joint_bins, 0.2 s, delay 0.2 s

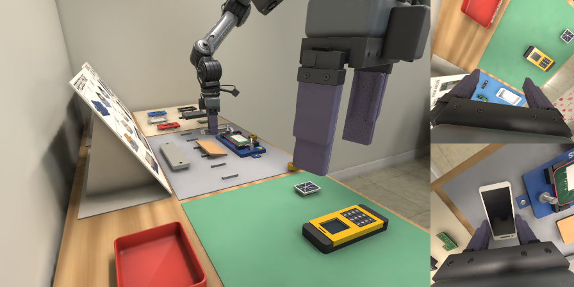R joints -6 46 -31 91 -51 -44 112, 271 -339 14, 0 0 -100, 45 90 0, 54. L joints 21 1 13 83 -5 -101 93, 549 327 216, 5 -3 -100, -98 -18 -4, 94. Torso joints 637. Base. Camera 776 464 311, -50 -79 -35, -83 55 -5

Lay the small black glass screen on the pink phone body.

129 133 133 146 103 124 144 119 128 128 128 128 128 128 128 255 128 128 128 128
